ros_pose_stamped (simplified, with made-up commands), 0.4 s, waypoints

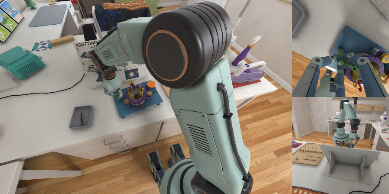R 445 240 122, -1 1 -100, 7 -100 -1, 9, tips 0 -12 146, 11 6 145, -11 6 146. Camera 48 189 642, 53 -16 -83, -30 -96 0
pose: {position: {x: 0.4452, y: 0.2400, z: 0.1217}, orientation: {x: -0.999, y: -0.037, z: 0.003, w: 0.003}}
gripper: {position: 0.0091}
thumb: {thumb_x: 0.0000, thumb_y: -0.0123, thumb_z: 0.1458}
index: {index_x: 0.0111, index_y: 0.0065, index_z: 0.1453}
middle: {middle_x: -0.0108, middle_y: 0.0063, middle_z: 0.1459}

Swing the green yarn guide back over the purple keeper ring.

pose: {position: {x: 0.4459, y: 0.2397, z: 0.1029}, orientation: {x: -0.999, y: -0.039, z: 0.004, w: 0.002}}
gripper: {position: 0.0131}
thumb: {thumb_x: 0.0000, thumb_y: 0.0090, thumb_z: 0.1332}
index: {index_x: -0.0144, index_y: -0.0084, index_z: 0.1259}
middle: {middle_x: 0.0154, middle_y: -0.0097, middle_z: 0.1260}
